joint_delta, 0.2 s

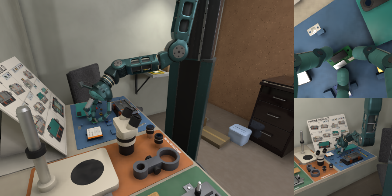R joints 55 -1 81 56 -48 95, 377 -272 824, 29 -18 -94, -95 0 -30, 33, tips 0 -25 153, 21 12 153, -21 12 152. Torso joints 807. Base. Camera 769 213 1160, -80 -46 -38, -50 86 2

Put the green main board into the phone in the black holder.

R499504489506504492501t500500500i500500500m499500500
